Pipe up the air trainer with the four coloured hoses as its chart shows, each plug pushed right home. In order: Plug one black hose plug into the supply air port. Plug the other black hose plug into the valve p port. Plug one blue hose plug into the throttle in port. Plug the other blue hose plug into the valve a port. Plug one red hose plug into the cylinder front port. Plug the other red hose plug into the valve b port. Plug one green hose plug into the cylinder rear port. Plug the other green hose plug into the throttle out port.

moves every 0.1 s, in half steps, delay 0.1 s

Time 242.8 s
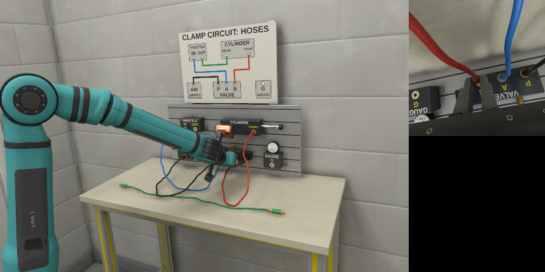C514 R520607550540554574412500547013

hold
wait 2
R500496502
R501492504500502500500
R503492507
R502492509
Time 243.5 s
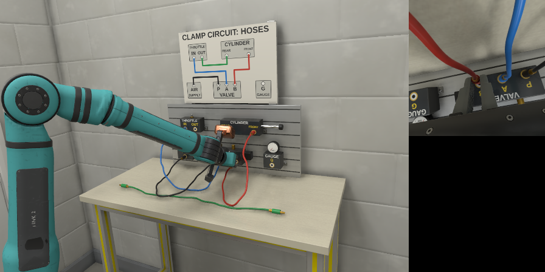C514 R520607551540554574412500547013

R504494509
R504494511
R504496511
R504498511
R504498509
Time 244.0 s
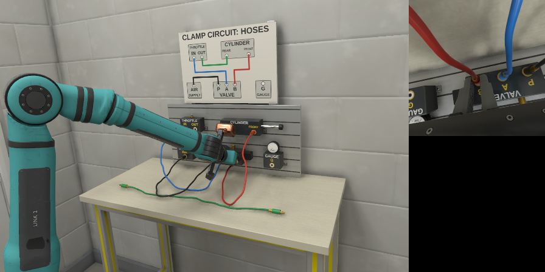C514 R521606554540554574412500548013

R504496509
R504496509
R506496511
R505496513
R507496516
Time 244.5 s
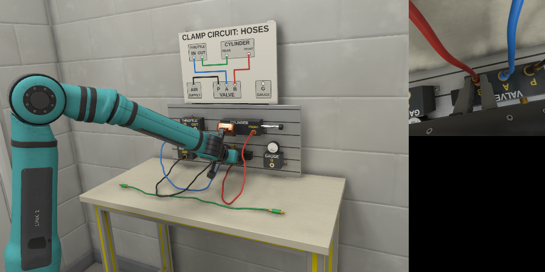C514 R523606556540554574412500547013

R507496516
R509496518
R509496518
hold
hold
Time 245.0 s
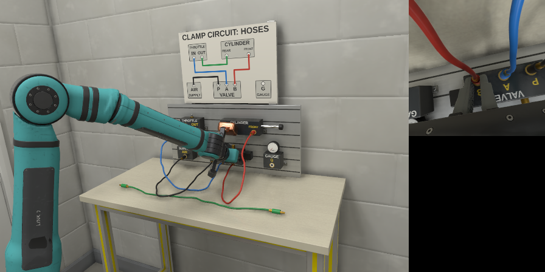C514 R523606557539555574412500547013

R498498500500500500500
hold
hold
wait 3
R501496504502500498500
R501496506503500496500
